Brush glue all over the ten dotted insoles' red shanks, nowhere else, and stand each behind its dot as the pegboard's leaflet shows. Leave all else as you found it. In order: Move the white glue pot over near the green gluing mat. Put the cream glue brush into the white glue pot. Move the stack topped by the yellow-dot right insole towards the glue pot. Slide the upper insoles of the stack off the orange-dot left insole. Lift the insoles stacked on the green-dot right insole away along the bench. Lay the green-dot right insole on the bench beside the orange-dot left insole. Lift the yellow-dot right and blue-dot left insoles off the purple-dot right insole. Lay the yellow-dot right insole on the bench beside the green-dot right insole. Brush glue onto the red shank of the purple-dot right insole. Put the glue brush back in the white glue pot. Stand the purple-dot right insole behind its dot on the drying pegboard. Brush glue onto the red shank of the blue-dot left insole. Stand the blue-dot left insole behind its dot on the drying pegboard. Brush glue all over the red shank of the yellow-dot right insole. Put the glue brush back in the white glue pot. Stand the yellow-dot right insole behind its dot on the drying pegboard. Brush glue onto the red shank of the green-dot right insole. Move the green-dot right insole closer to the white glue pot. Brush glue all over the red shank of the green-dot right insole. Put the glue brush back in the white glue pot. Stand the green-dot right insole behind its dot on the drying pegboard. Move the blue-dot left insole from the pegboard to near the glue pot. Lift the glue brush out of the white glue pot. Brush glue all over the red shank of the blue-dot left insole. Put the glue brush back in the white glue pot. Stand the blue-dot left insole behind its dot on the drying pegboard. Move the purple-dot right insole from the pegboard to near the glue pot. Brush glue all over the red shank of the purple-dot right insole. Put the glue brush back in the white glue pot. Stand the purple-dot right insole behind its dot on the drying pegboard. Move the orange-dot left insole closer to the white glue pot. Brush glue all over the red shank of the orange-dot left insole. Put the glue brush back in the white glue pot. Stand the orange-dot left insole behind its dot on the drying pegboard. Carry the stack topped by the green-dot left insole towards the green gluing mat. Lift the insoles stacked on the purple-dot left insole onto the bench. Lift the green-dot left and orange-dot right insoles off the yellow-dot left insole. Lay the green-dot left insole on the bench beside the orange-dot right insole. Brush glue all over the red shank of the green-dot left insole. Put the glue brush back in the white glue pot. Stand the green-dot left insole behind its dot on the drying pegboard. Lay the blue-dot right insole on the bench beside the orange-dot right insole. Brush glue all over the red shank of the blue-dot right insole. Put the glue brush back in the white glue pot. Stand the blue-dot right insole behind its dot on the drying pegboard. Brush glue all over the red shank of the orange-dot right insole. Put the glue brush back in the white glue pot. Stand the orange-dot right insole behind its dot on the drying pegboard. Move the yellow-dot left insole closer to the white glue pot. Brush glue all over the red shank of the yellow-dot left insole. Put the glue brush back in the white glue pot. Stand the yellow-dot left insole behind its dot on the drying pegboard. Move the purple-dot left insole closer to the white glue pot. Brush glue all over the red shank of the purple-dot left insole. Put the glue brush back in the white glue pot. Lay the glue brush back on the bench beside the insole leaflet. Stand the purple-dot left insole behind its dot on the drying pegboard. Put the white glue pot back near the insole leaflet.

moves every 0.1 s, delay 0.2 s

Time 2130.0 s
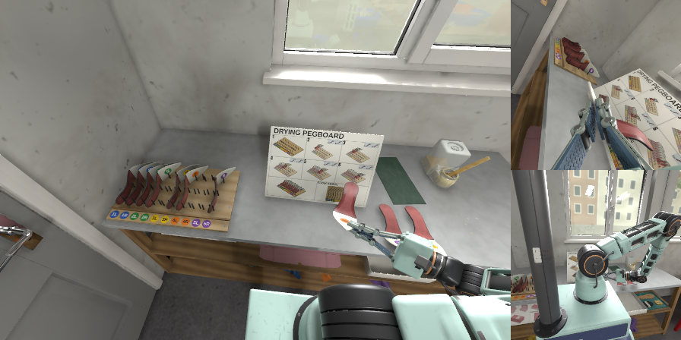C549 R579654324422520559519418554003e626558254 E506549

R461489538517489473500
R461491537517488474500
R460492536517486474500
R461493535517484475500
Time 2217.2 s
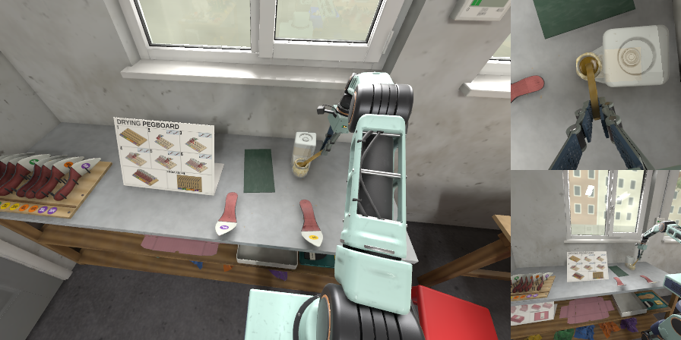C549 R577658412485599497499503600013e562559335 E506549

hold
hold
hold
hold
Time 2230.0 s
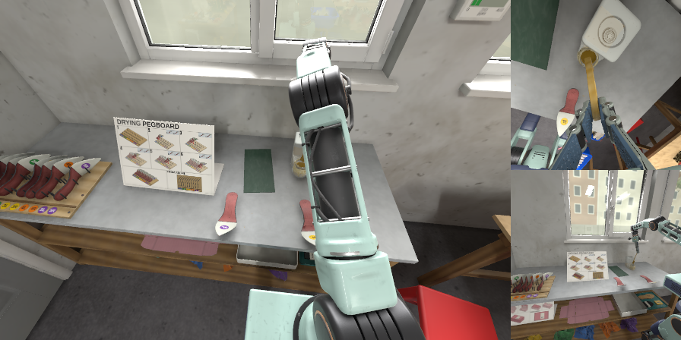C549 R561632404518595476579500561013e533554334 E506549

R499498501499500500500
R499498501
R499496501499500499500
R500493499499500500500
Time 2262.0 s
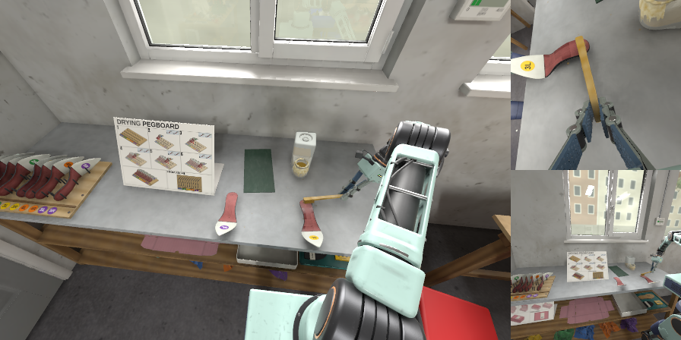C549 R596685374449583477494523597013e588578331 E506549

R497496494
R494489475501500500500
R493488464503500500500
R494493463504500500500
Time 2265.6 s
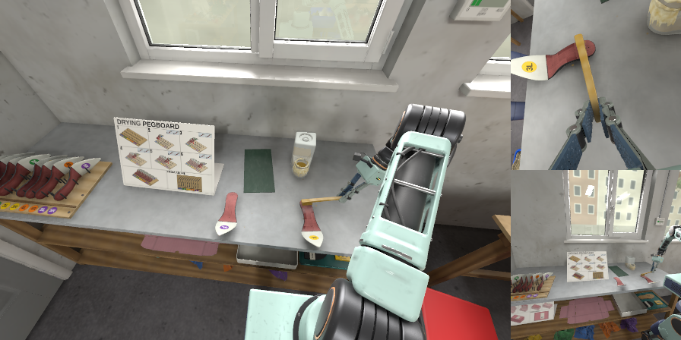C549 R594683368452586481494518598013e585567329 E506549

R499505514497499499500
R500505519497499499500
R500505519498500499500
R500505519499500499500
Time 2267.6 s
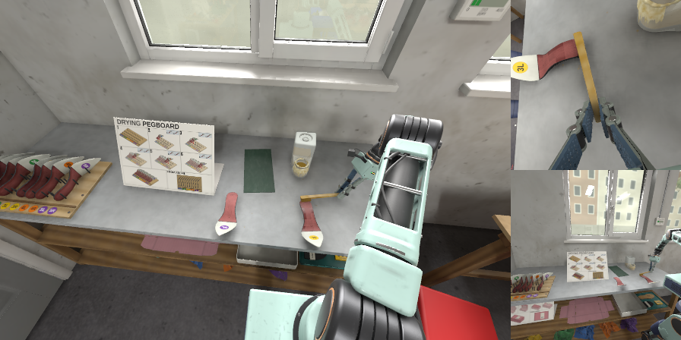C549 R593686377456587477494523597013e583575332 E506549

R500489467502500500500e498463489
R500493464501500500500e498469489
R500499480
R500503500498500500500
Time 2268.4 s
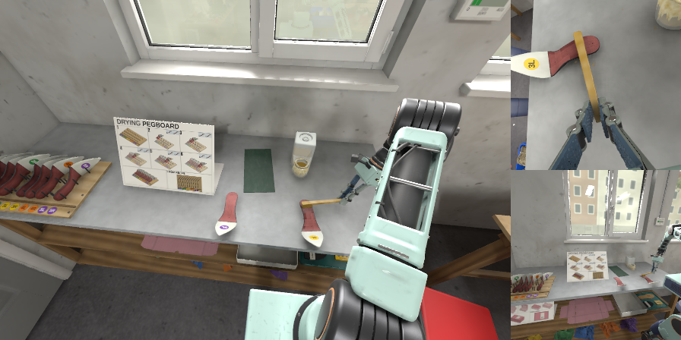C549 R593684368457588478494521598013e582564330 E506549

R501504520
R501503517502500499500
R500497500503500500500
R499490481503501500500
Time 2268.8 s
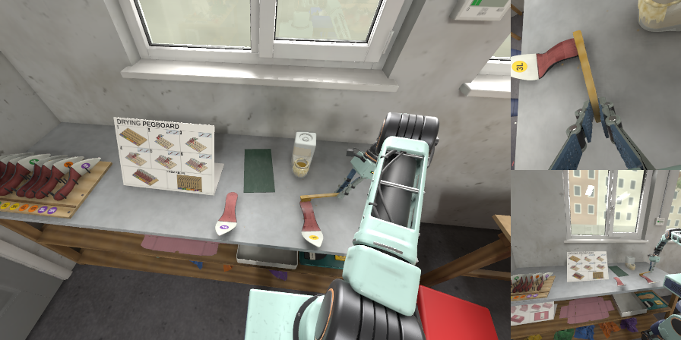C549 R593686377458588477494523597013e581574333 E506549

R500489468503501500500
R500493465
R500499479
R499503500498499500500
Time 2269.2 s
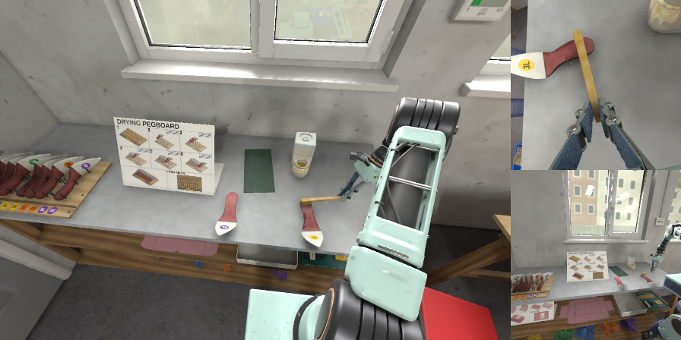C549 R593682368458589481495518598013e582564330 E506549

R500506514497499499500
R500505518497499499500
R500504519498500499500
R500504520499500499500
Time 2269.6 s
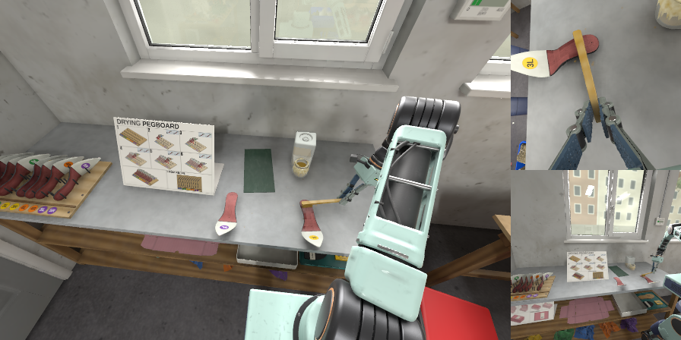C549 R593684368459588478494521598013e581563330 E506549

R500505521500500499500
R501504517502500499500
R505495494503500500500
R510486471504501500500
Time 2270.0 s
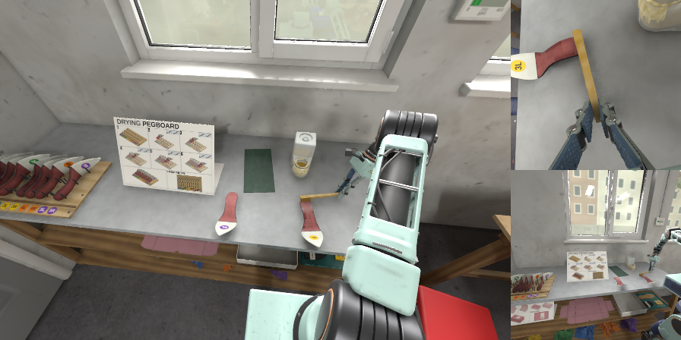C549 R593686377460589477494523597013e580572333 E506549

R512485460511501501500
R512491458518500501500
R512498458524499502500
R511503459527499502500
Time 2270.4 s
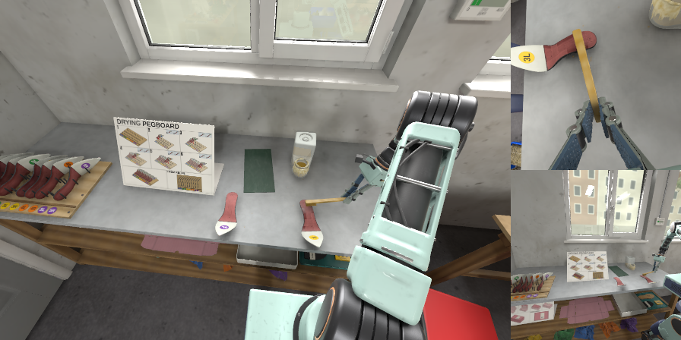C549 R597682367460590486495513599013e583559327 E506549

R507503473518500501500
R502500489507500501500
hold
hold
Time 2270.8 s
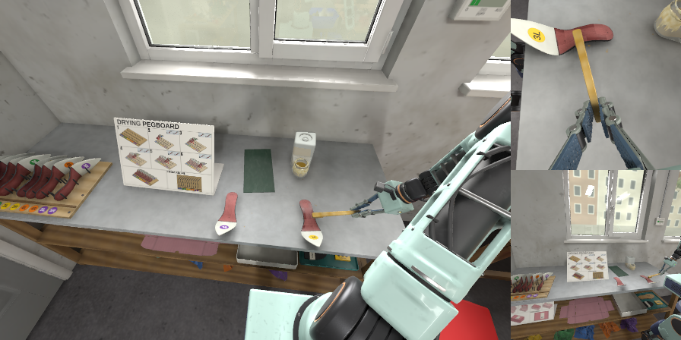C549 R601681352458589518495478597013e597545307 E506549

R505507485
R506513473499500501500
R496510479
R485504493
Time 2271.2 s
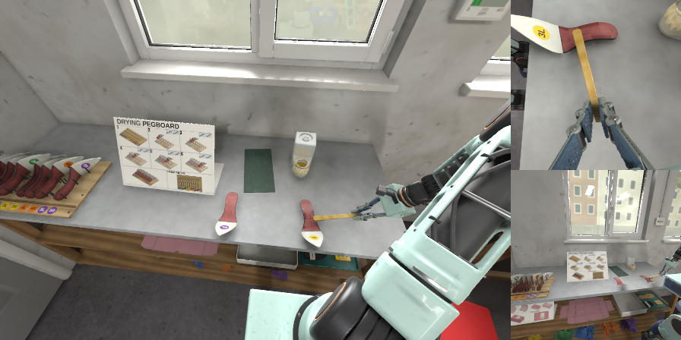C549 R603684347457589517494479598013e599545305 E506549

R488502500
R499502500499500499500
R511502499
R518501500
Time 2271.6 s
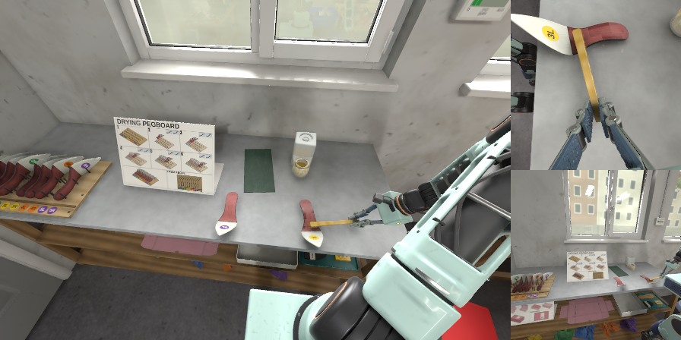C549 R599686344457589516494479598013e600545304 E506549

R521500501
R519499501500500499500
R504498500
R486497500
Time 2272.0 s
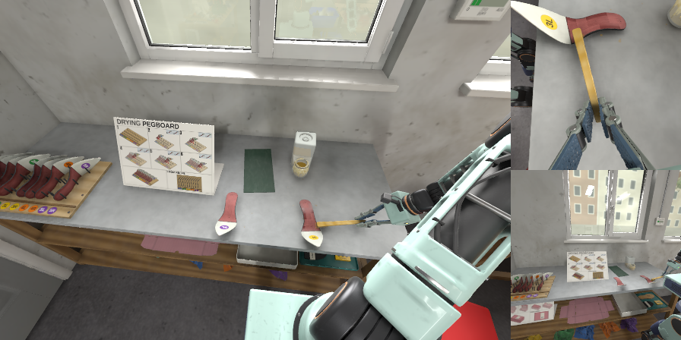C549 R606686344457589516494480598013e602547304 E506549

R477498500
R478500499
R487502499
R498502500500500500500
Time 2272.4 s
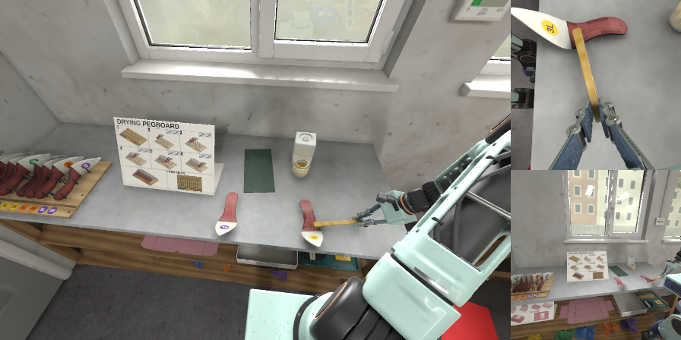C549 R601685344459590516494480598013e600545304 E506549

R510501501
R518501501
R522501501500500499500
R520500500
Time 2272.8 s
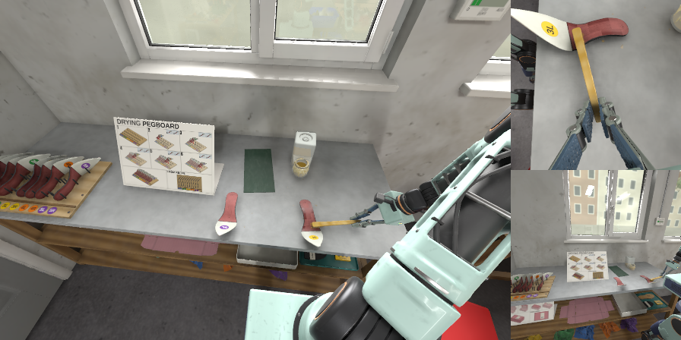C549 R602686344459590516494480598013e600545304 E506549

R504498499
R486497499
R476498500
R477500500
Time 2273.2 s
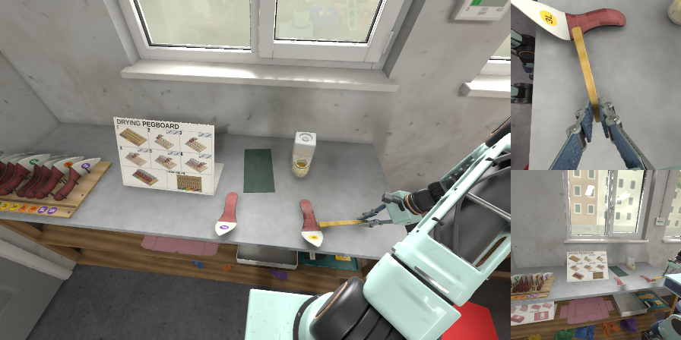C549 R606686344459590516494480598013e601547304 E506549

R487502500500500500500
R499502500
R511501500
R519500500
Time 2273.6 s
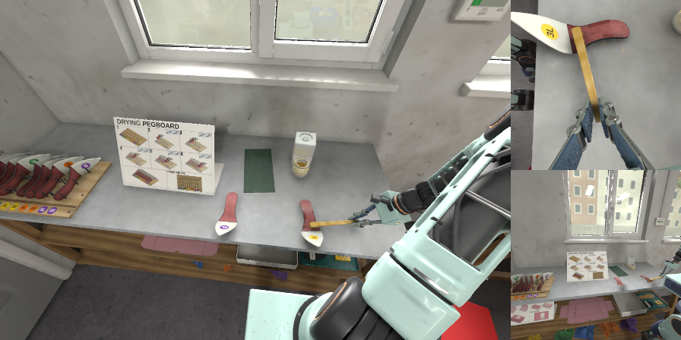C549 R599686344460590516494480598013e598544304 E506549

R521500501500501499500
R519500501
R504498500
R486497499
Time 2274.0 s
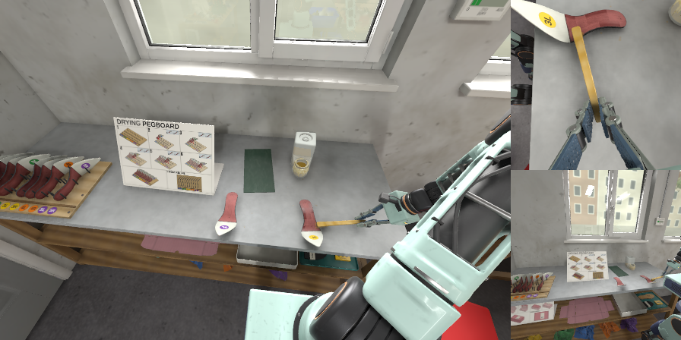C549 R606686344461590516494480598013e600546304 E506549

R477498499
R477500499
R487502500
R499502500
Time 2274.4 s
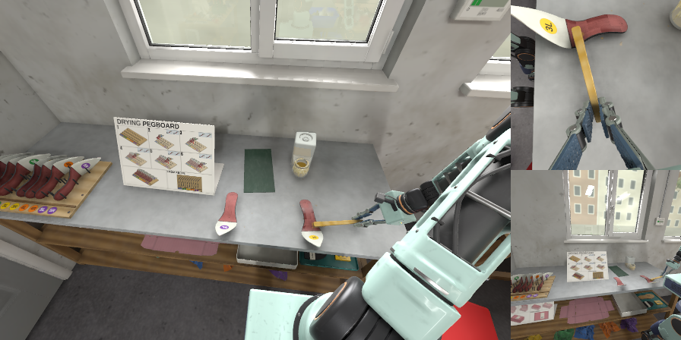C549 R601685344461591517495480598013e599544304 E506549

R510501500500500500500
R518500501
R522500501501500499500
R520500501
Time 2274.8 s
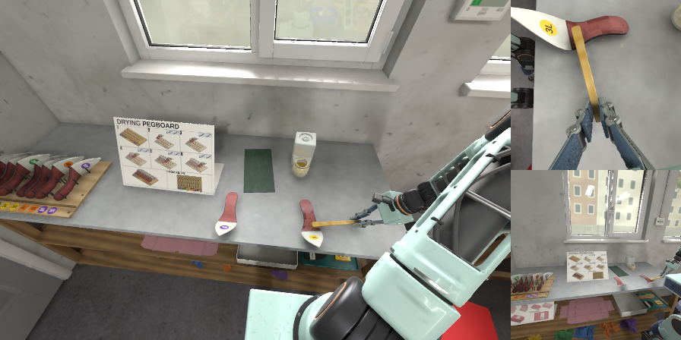C549 R602686344461591517495480598013e599544304 E506549

R504498500500500499500
R486497499
R476498499
R477501499
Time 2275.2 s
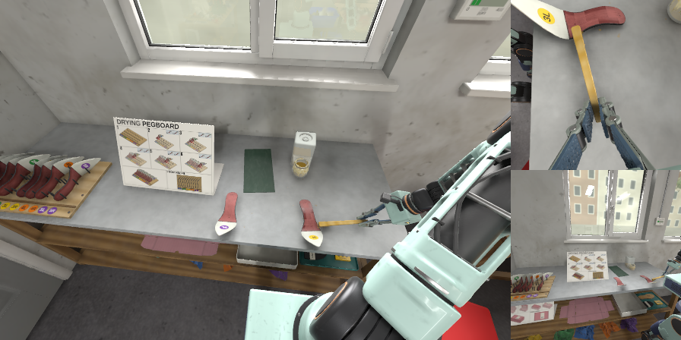C549 R606685344462591517494479598013e600545304 E506549

R487502500
R499502500500500500500
R511501500
R518501500
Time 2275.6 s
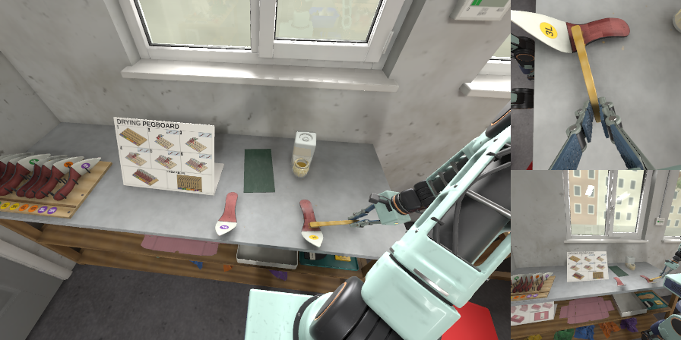C549 R599685344463591517494479598013e598542304 E506549

R522500501500500499500
R520499501
R503498500
R486497499
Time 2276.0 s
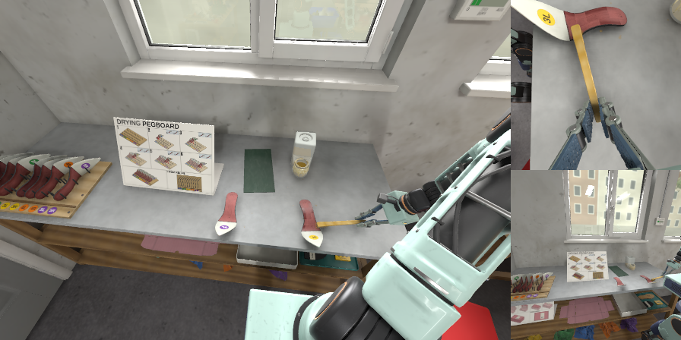C549 R606686344464592517494479598013e599544304 E506549

R477498500
R477500500
R487502500500500500500
R499502500
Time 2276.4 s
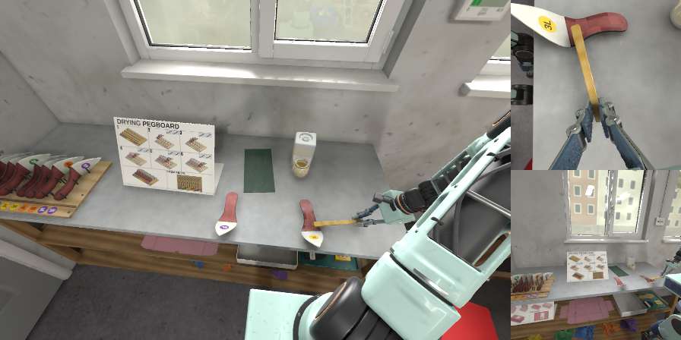C549 R601685344464592517494479598013e598542304 E506549

R511501500500500500500
R519501500
R522501499500500499500
R519500501
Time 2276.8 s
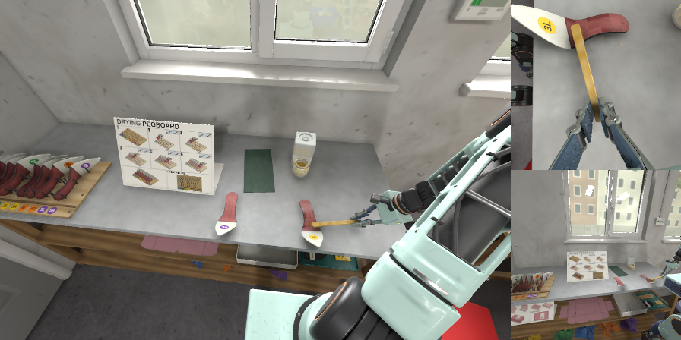C549 R601686344465592517494479598013e598542304 E506549

R501491515
R481484531498501499500
R472487539487500499500e464501536
R473494541476500499500e456520553
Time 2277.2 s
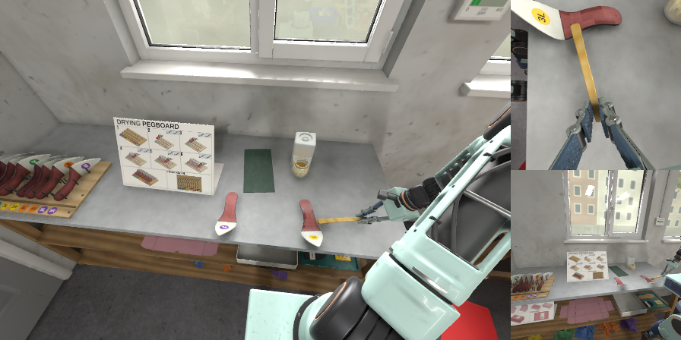C549 R605683348465592517494480598013e598543305 E506549

R483499529479500499500
R492500512490500499500
hold
hold
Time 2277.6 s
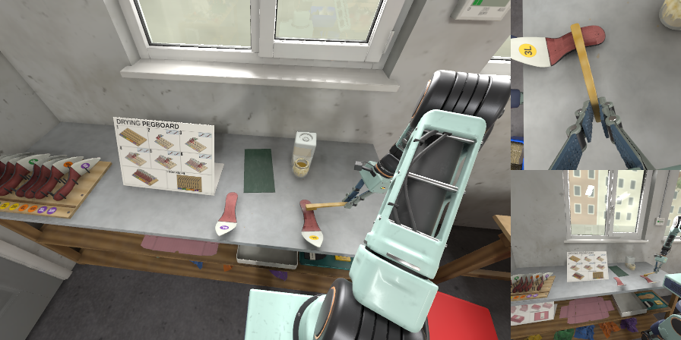C549 R596681362467594492494507600013e582549321 E506549

hold
hold
R500492500
R499483501500500499500
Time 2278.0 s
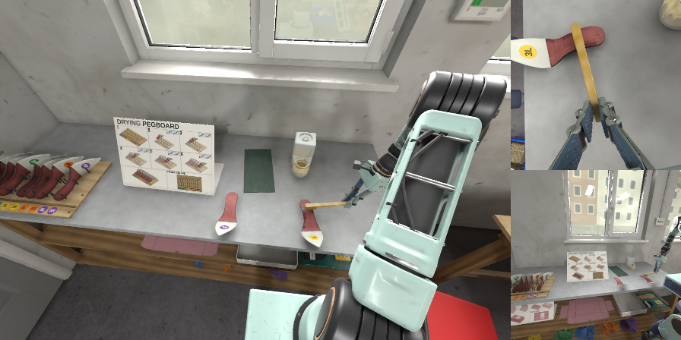C549 R596681362467594492494507600013e581549322 E506549

R494474510501500496500
R488468521501499494500
R483466527501499492500
R482466530502499491500
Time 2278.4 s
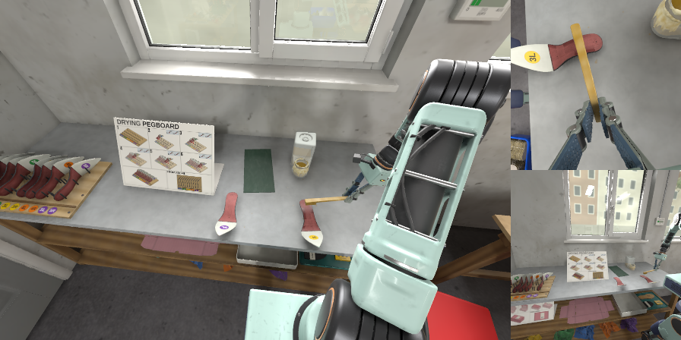C549 R594672365471595493494505600013e578544321 E506549

R482466530502499491500
R482467529502499491500
R482467530502500491500
R482466530502499491500
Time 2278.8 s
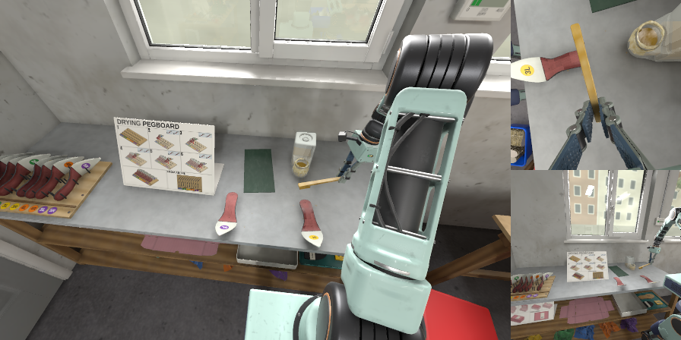C549 R586657378484599495493504600013e564536320 E506549

R482466530502499491500
R482467529501500491500
R482467529502499491500
R483469528502499492500
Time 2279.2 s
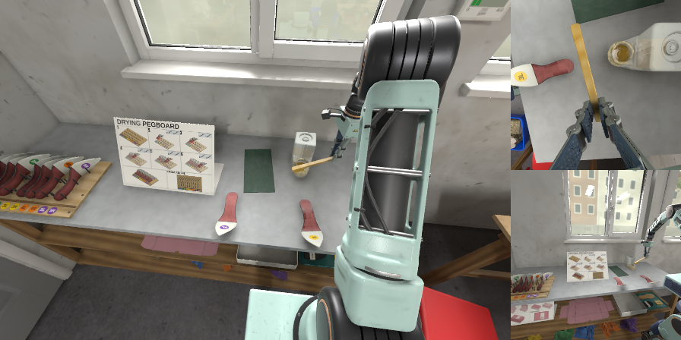C549 R578642391498600498493501600013e551532319 E506549

R487476521501499494500
R492485513501500496500
R496493506
hold
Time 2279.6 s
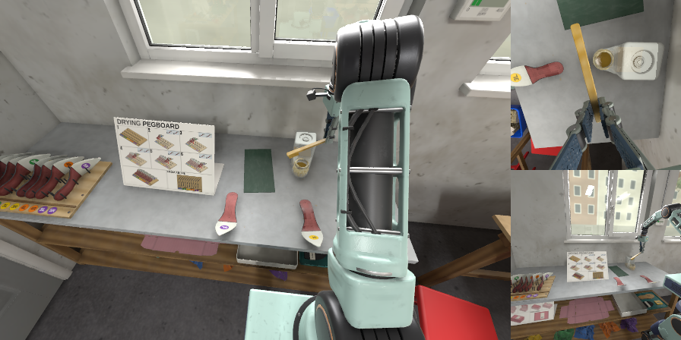C549 R571630401509600500491500600013e543533320 E506549

hold
hold
R499500502500500495500
R498500505501500489500
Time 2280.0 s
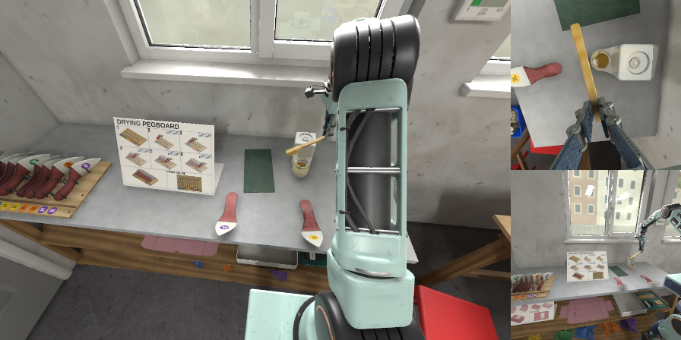C549 R570629402509600501492500600013e542533320 E506549

R496501507501500485500
R495501507501500483500
R496500508501500481500
R496500508502500481500
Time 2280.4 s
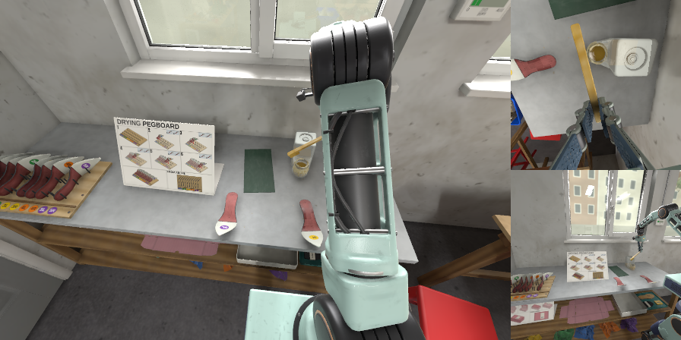C549 R570630404526597502492500600013e535534321 E506549

R496500508502500481500
R496500507501500481500
R495499508501499481500
R495500508502499481500
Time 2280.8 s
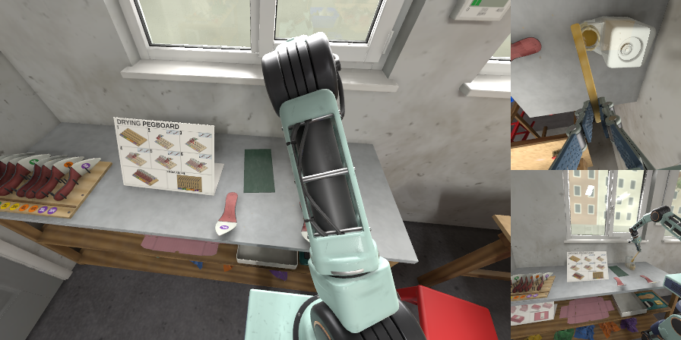C549 R568630407552585505492499600013e521539322 E506549

R495501507502500482500
R495503507501500483500
R495513505501500489500
R496522501
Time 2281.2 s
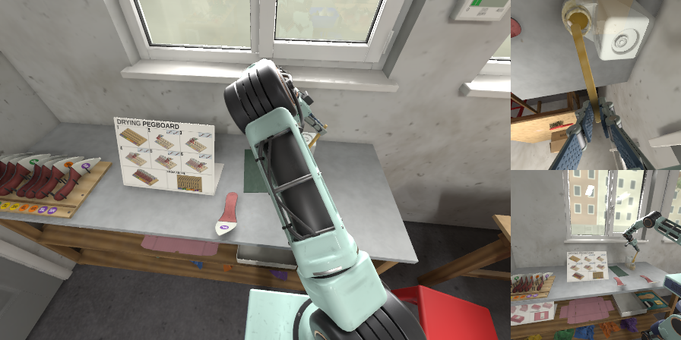C549 R566630411573568507491499600013e508549324 E506549

R498525499500500501500
R499525499499500504500
R501523501499500506500
R503522501500500507500
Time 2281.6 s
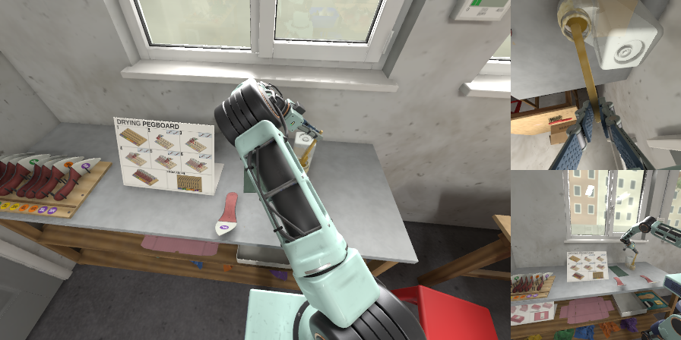C549 R564639411577563507491499600013e502558326 E506549

R505520500500500508500
R505518500499499508500
R507514501499499508500
R509511501500500509500
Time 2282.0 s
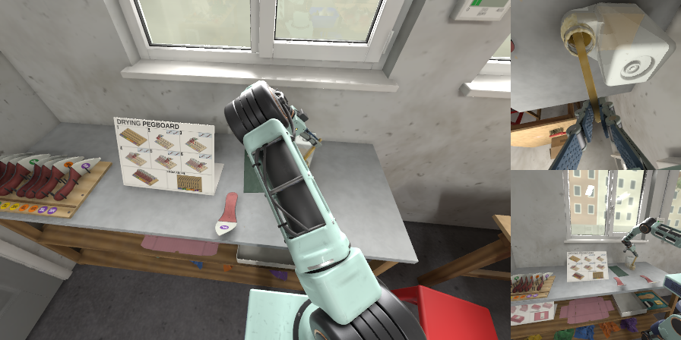C549 R566648411570571506491500600013e506559328 E506549

R509509500500500509500
R509508500499500509500
R508508501499500508500
R507507501500500506500
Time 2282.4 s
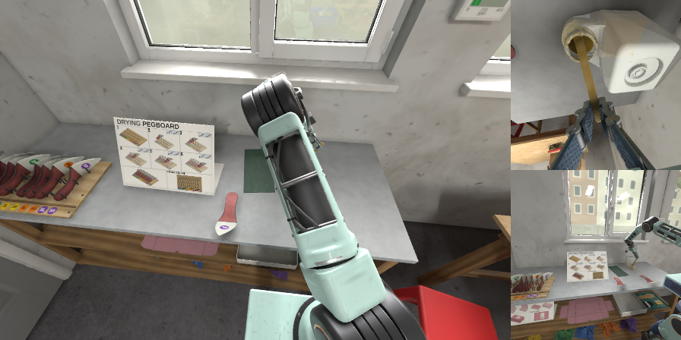C549 R569653412560579506491500600013e513557330 E506549

R504504500500500503500
R501501500500500501511
hold
hold
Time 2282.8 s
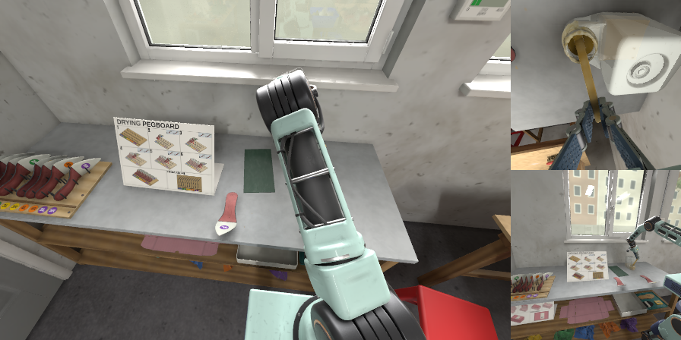C549 R572656412554584505491500600013e519555332 E506549

hold
hold
hold
hold
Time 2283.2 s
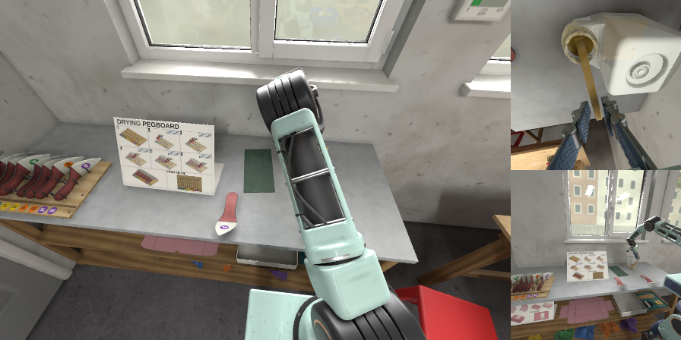C549 R572655412554584505491499600024e519555332 E506549

hold
R499499499
R495493499
R492485499500500502522
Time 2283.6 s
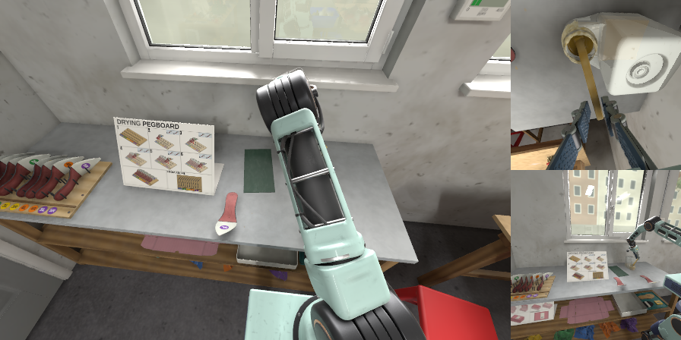C549 R572655412554584505491499600024e519555332 E506549

R495478500499500509500
R502475500498500518500
R511481501498500526500
R517489501497500530500
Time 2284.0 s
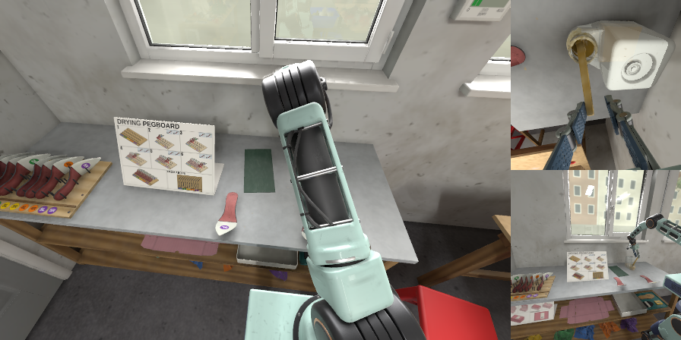C549 R570648412547588505491500600043e522551330 E506549

R520498502497500531500
R519503502498500531500
R515505501499500524500
R510505501499500516500
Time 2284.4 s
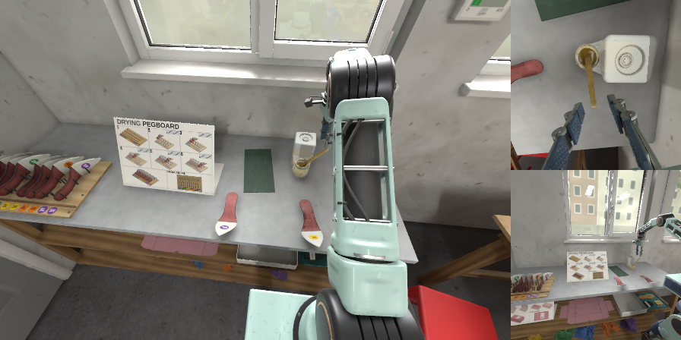C549 R576644413505600500491501600046e547547331 E506549

R503504501500500508500
R501502500500500503500
hold
R501500500
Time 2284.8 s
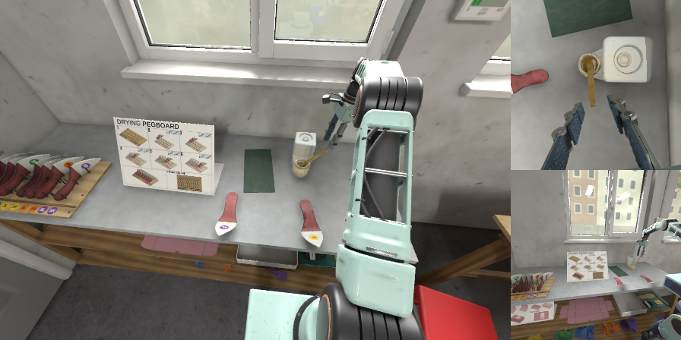C549 R579646413485599498491500600046e562555333 E506549

hold
hold
hold
hold
